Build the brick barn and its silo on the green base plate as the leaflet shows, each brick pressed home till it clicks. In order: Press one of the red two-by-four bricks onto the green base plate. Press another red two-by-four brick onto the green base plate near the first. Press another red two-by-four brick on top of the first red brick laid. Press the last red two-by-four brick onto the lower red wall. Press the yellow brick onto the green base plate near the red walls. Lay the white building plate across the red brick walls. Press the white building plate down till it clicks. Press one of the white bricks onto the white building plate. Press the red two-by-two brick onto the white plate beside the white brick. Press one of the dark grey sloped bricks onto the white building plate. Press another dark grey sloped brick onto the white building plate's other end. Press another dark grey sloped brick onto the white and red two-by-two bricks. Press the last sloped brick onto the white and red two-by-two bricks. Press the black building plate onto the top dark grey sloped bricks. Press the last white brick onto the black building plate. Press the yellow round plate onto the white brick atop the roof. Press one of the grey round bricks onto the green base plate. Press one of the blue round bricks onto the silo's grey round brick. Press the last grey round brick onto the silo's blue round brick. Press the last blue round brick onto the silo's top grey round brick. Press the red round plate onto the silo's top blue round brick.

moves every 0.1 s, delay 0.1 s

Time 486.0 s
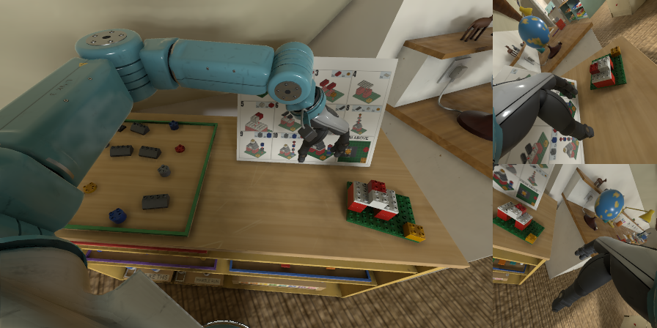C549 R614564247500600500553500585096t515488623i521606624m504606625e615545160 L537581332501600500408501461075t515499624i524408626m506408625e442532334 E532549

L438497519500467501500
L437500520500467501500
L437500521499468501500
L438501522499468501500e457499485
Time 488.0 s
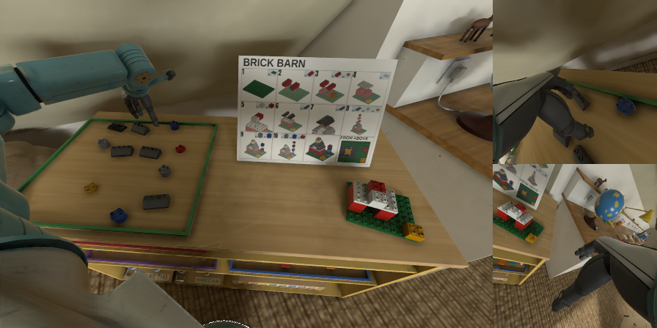C549 R614564247500600500553500585096t515488623i521606624m504606625e615545160 L411595386500600500588500452075t515499624i524408626m506408625e393538313 E532549

L470514515500491500500
L480512510
L489510506501499501500
L496506502
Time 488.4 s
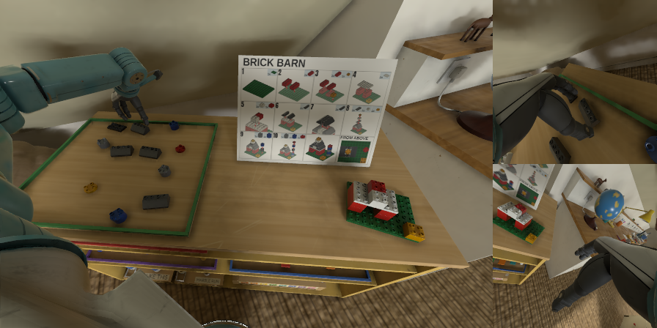C549 R614564247500600500553500585096t515488623i521606624m504606625e615545160 L401600391500600500591500460075t515499624i524408626m506408625e394539314 E532549

hold
L500501500
hold
hold
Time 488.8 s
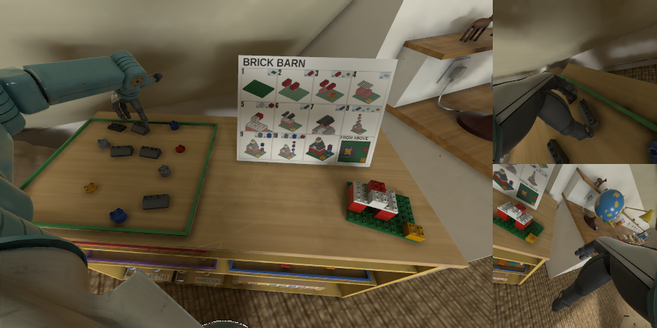C549 R614564247500600500553500585096t515488623i521606624m504606625e615545160 L401601391500600500591500460075t515499624i524408626m506408625e395539314 E532549

hold
L501504500
L501510499
L501514499
L500514500
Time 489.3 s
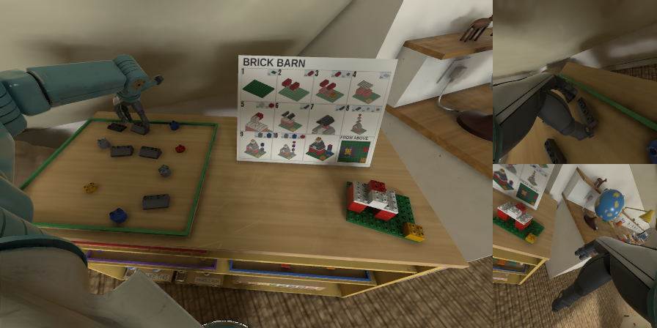C549 R614564247500600500553500585096t515488623i521606624m504606625e615545160 L401604390500600500591500459075t515499624i524408626m506408625e395540314 E532549

L500513500
L500510500t500496500i500502500m500503500
L500506499t500494500i500504500m500505500
L500503500m500505500
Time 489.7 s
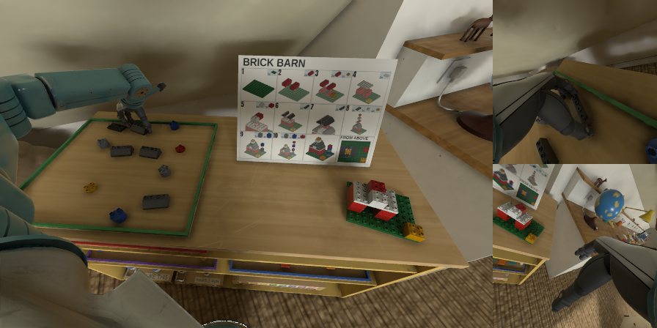C549 R614564247500600500553500585096t515488623i521606624m504606625e615545160 L401609390500600500591500460070t515496624i524410626m506410625e396541315 E532549

L500502500t500495500i500504500m500505500
Lt500495500i500504500m500505500
Lt500495500i500504500m500505500
Lt500495500i500504500m500505500
Lt500499500i500499500m500501500
Lt501486499i500505500m500506499
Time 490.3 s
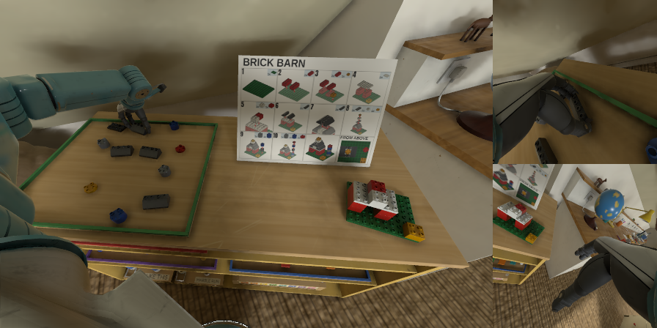C549 R614564247500600500553500585096t515488623i521606624m504606625e615545160 L401609390499600500591501459061t515491624i524415626m506415625e396541315 E532549

Lt502472496i499512499m500513498
Lt502464492i499518498m499518496
L500499500
L500490500t502464492i499519498m499520496
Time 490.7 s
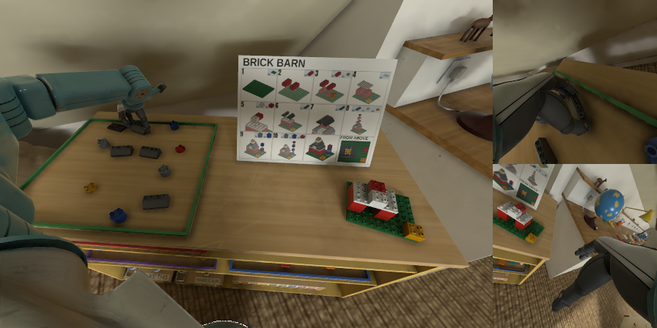C549 R614564247500600500553500585096t515488623i521606624m504606625e615545160 L401609390500600500591500459057t515488624i524415625m506415625e396541315 E532549

L502480499
L514472493500502500500
L528469486500504500500
L540470479499509500500
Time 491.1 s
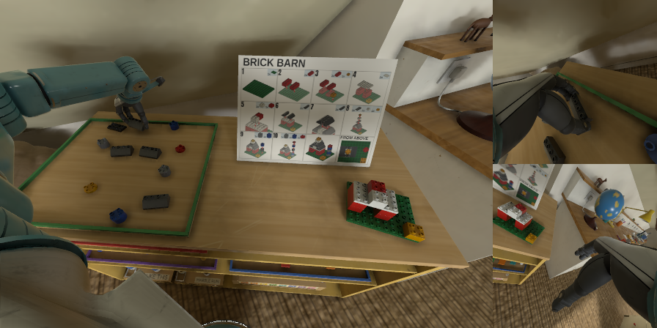C549 R614564247500600500553500585096t515488623i521606624m504606625e615545160 L405600388500600501591500458057t515488625i524416626m506416625e393539313 E532549

L548472474499514500500
L553475471500519500500
L554478470500523500500
L555482470499527500500
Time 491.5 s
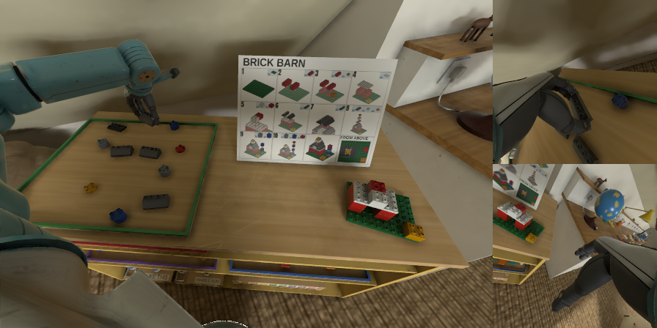C549 R614564247500600500553500585096t515488623i521606624m504606625e615545160 L426588377500600501579501438057t515488625i524416626m506416625e392538311 E532549

L557485470499529500500e504492505
L559487470499530499500e508492507
L559489471499531499500
L560493472499532500500
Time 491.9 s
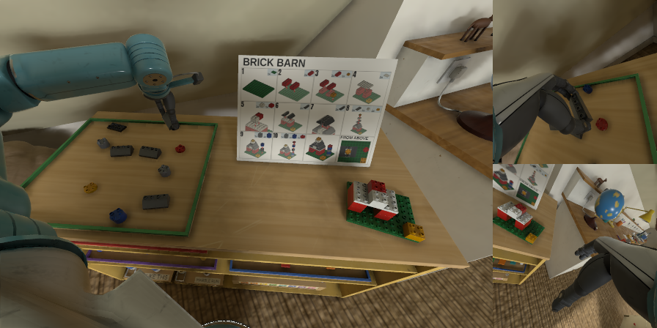C549 R614564247500600500553500585096t515488623i521606624m504606625e615545160 L450582365500600501546501411057t515488625i524416626m506416625e394535314 E532549

L561495473499531500500
L561498474499529500500
L561499475499526499500e532493521
L562501477499523499500e537491522
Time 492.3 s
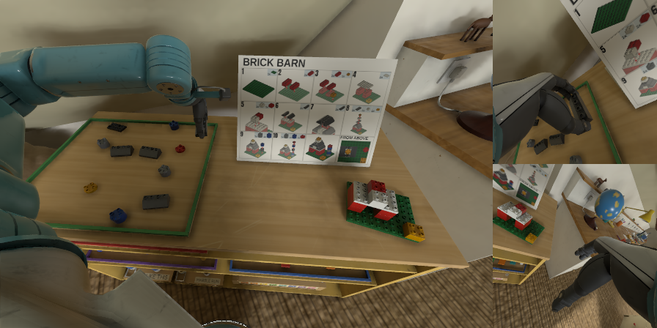C549 R614564247500600500553500585096t515488623i521606624m504606625e615545160 L475580353499600501504501400057t515488625i524416626m506416625e405533322 E532549

L562502478499520499500
L562503478500516500500
L562504478500513500500
L562505479500510499500e558498514
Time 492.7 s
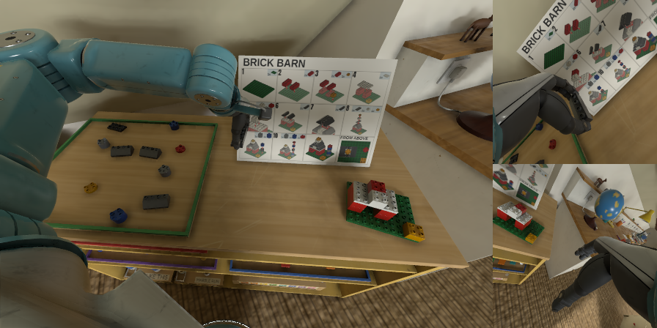C549 R614564247500600500553500585096t515488623i521606624m504606625e615545160 L502581344499600500477500403057t515488625i524416626m506416625e427532331 E532549

L561505479500507499500e561497509
L561505478500504499500e565499503
L562505477e565501498
L561505476500501499500e566502491
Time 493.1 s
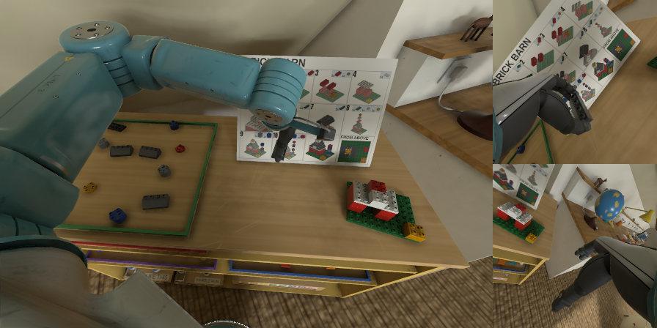C549 R614564247500600500553500585096t515488623i521606624m504606625e615545160 L529583335500600500468500405057t515488625i524416626m506416625e454531333 E532549

L560506475e563504486
L559505475e559505481
L557506475500501499500e556505476
L551506477e548505475
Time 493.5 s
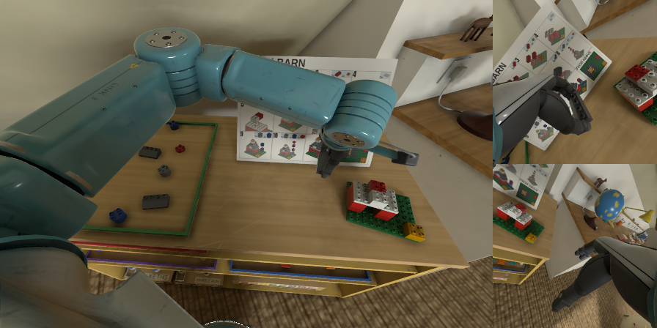C549 R614564247500600500553500585096t515488623i521606624m504606625e615545160 L554585324500600500467500405057t515488625i524416626m506416625e480532325 E532549

L543508480e539506476
L531513486e528510481
L519517492e518516487
L509518496e508519494
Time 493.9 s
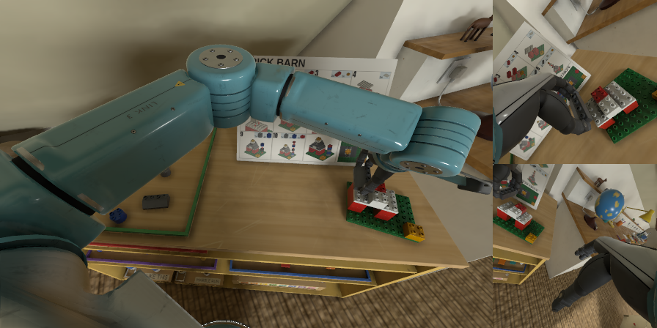C549 R614564247500600500553500585096t515488623i521606624m504606625e615545160 L571590317500600500467500406057t515488625i524416626m506416625e494537317 E532549

L503515499e502516498
L500509500
hold
hold
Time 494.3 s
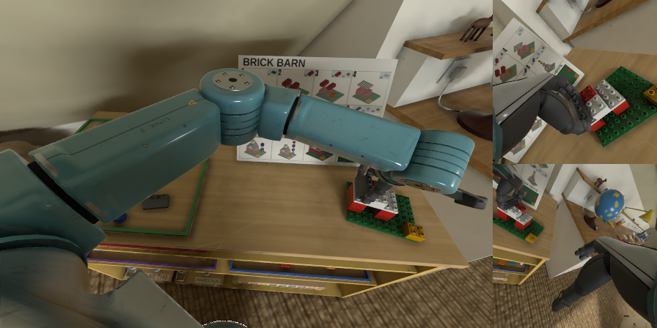C549 R614564247500600500553500585096t515488623i521606624m504606625e615545160 L572595316500600500467500406057t515488625i524416626m506416625e494541316 E532549

hold
Lt503463491i498519498m500518496
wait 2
L502501500
L503503499500501501500
L502504499
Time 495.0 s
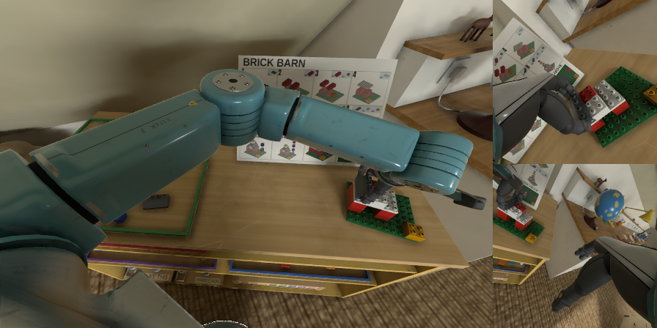C549 R614564247500600500553500585096t515488623i521606624m504606625e615545160 L573596316500600500466500406057t515488625i524416626m506416625e495541316 E532549

L501504500
L500502501501499500500
L500501501
L500501501500500500500
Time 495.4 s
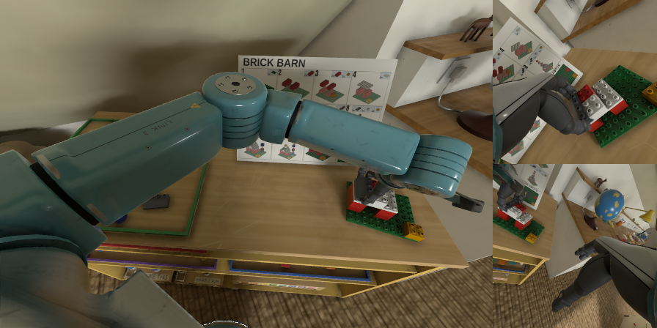C549 R614564247500600500553500585096t515488623i521606624m504606625e615545160 L573597316499600501467501406057t515488625i524416626m506416625e495542315 E532549

L501501500500502500500e498507501
L501504499500501500500e499511500
L500506499e499511500
L499509499e499508500
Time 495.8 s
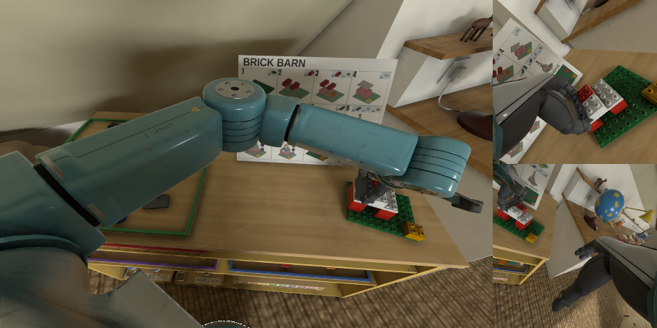C549 R614564247500600500553500585096t515488623i521606624m504606625e615545160 L573597316500600501466501406057t515488624i523416626m506416625e495545315 E532549

L499511499
L499514499
L499516499
hold
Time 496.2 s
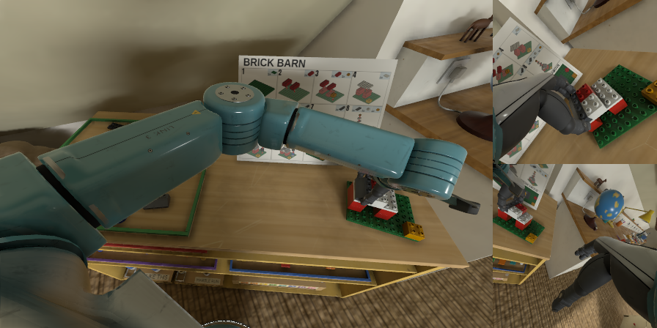C549 R614564247500600500553500585096t515488623i521606624m504606625e615545161 L573598316500600501466501406057t515488624i523416626m506416625e495546316 E532549

L499513499499500501500
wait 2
L499506499t501481498i500509500m500510499
L499500499t501500500i500501500m500501500
L500500499t500501500i500499500m500499500
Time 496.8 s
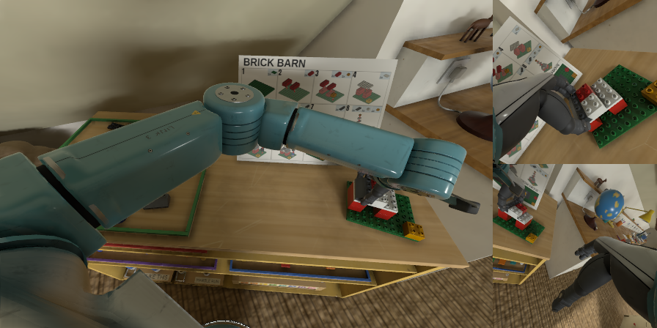C549 R614564247500600500553500585096t515488623i521606624m504606625e615545160 L573597316500600501466501406058t515488624i524415626m506415625e495545316 E532549

L500500499t500501500i500499500m500499500
Lt500501500i500498500m500498500
L500498500t500502500i500498500m500498500
L500489500t500510500i500491500m500491500
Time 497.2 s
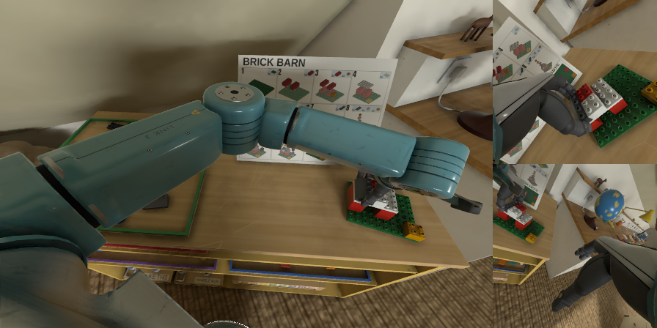C549 R614564247500600500553500585096t515488623i521606624m504606625e615545160 L573597316500600500466500406063t515491624i524413626m506413625e495545315 E532549

L498480501t500506500i500494500m500495500
L488477504500501499500t500506500i500494500m500494500
L474480508500503500500i500499500m500499500
L456485514499509500500t500501500i500501500m500501500e455490530
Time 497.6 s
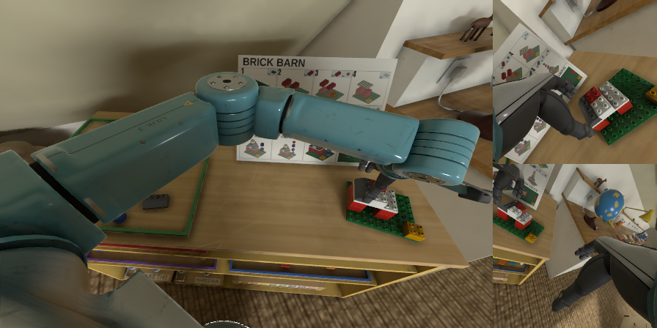C549 R614564247500600500553500585096t515488623i521606624m504606625e615545160 L568588317500600501464501407078t515499625i524406626m506406625e489542320 E532549

L443491518499515500500e436492535
L435496519500518500500m500501500e424497532
L434499519500519501500e419500523
L434501519500519501500e416501513
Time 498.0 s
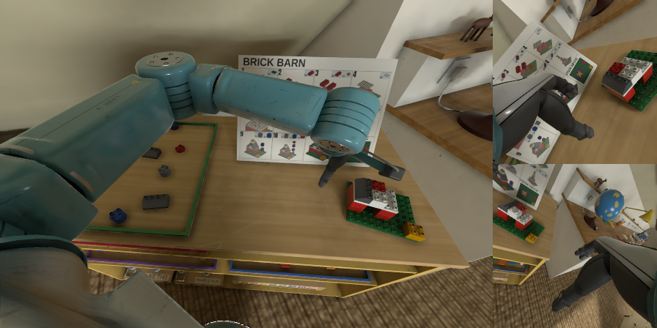C549 R614564247500600500553500585096t515488623i521606624m504606625e615545160 L542586325501600501442501418076t515499625i524407626m506408625e459540333 E532549

L434502519499519501500e413501503
L434503519499519501500e412500492
L435503520500518501500e414499482
L435504519500518500500e420498472
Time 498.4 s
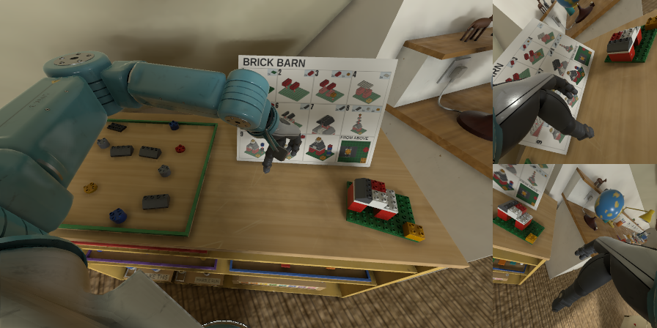C549 R614564247500600500553500585096t515488623i521606624m504606625e615546160 L514587333500600501422501437076t515499625i524407626m506408625e422540330 E532549

L435505520499519500500
L434504520499519501500
L434504520500518501500
L434505520500519501500
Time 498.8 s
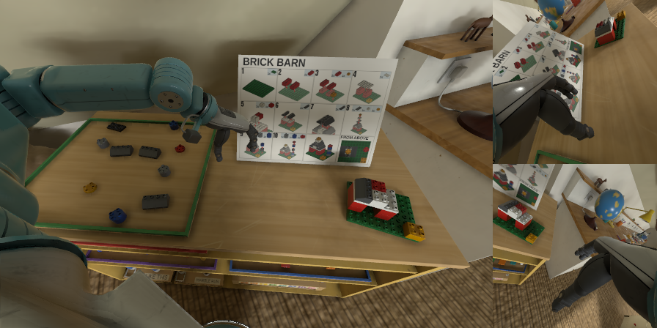C549 R614564247500600500553500585096t515488623i521606624m504606625e615545160 L486588341500600500408500461076t515499625i524407626m506408625e394539313 E532549

L434506520500519501500
L435506519500519500500
L436507519500519500500
L436507519500520500500
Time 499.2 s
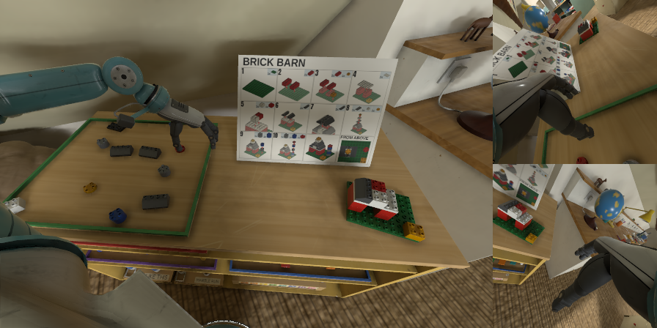C549 R614564247500600500553500585096t515488623i521606624m504606625e615545160 L458591349501600500401501487076t515499625i524407626m506408625e382537300 E532549

L436509518500520501500
L440510517500518501500
L446511516500516501500
L455511514500513501500
